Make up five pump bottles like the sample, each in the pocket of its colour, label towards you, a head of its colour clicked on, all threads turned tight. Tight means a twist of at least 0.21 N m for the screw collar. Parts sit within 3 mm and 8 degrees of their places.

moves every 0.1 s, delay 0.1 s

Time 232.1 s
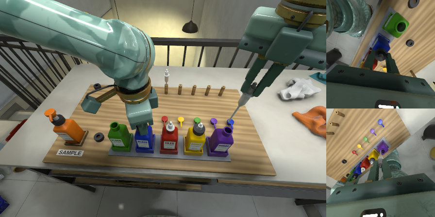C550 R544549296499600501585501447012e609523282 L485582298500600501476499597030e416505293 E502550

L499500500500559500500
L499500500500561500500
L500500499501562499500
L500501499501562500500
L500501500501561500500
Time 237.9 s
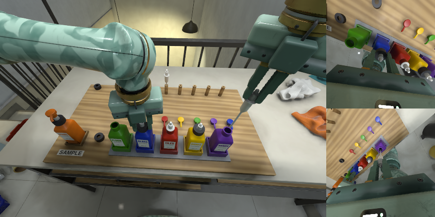C550 R544549295499600500585501447012e609523282 L485583298500600500600500494030e412528300 E502550

L500501500500561500500
L500501500500561500500
L500501500500561500500e503529502
L500501499500562500500
L501500499500562500500
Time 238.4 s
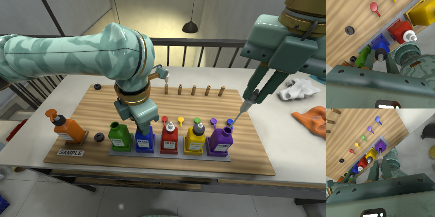C550 R544550295499600500585501447012e609523282 L485583298500600501549500413030e412539301 E502550

L501500499500561500500
L500500499500562500500
L500501499500550500500
L500500499500526500500
hold
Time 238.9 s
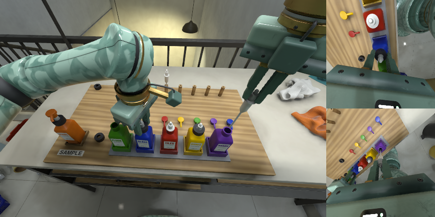C550 R544550295499600500585501447012e609524282 L485584298500600501449501414030e415550301 E502550

hold
hold
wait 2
L500500499500501500517
hold
hold
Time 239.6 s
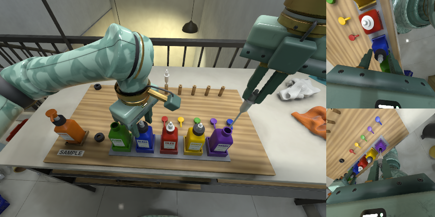C550 R544550295499600500585501447012e609524282 L485584298500600501444501417047e415551301 E502550

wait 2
L500499500
L500497500500499500500
L500492500500492499500
L500485499499482498500e498487501
L501477499499471497500
